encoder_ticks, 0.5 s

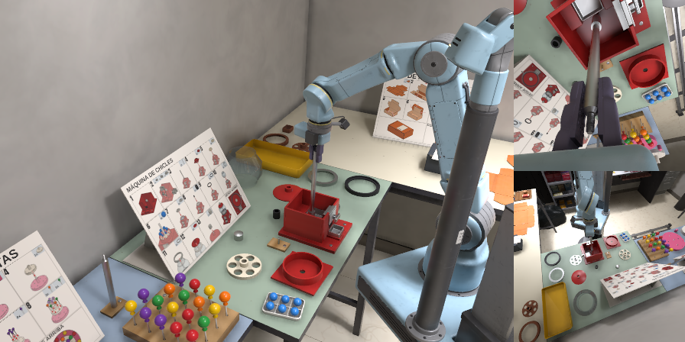R joints -29 14 2 110 -19 66 -98, 426 218 263, 0 -1 -100, -93 -38 0, 13. Torso joints 509. Base. Camera -616 843 918, 80 -33 -50, -38 -92 0
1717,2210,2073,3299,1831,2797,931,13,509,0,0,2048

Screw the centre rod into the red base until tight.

1634,2218,1979,3289,1863,2804,1564,0,509,0,0,2048
